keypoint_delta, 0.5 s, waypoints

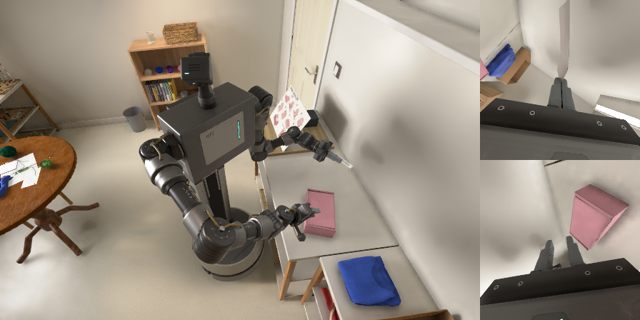R 276 896 530, 77 50 39, -53 85 -4, 26. L 451 859 802, 65 0 -76, 33 -90 28, 0. Base. Camera 1127, -4 72 69, 100 5 0

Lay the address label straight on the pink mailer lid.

R538528507478472554490477546 L461563409417491451414490456 B500500500
